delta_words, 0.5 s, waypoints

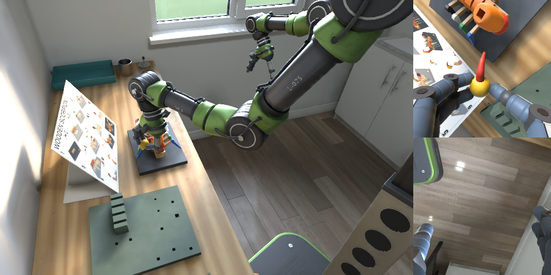R 279 644 1202, 0 100 0, -63 0 77, 126, tips 0 -75 146, 12 74 147, -12 74 147. L -196 667 725, -35 92 19, 74 40 -55, 18, tips 0 17 144, 12 -19 146, -12 -17 146. Base. Camera 851, 2 66 75, 100 -3 0

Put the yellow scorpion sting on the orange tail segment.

L right 25 up 31 away 77 tipaway 3 ccw 48 tipright 14 close 15t500482493i500516494m500517493 B500500500
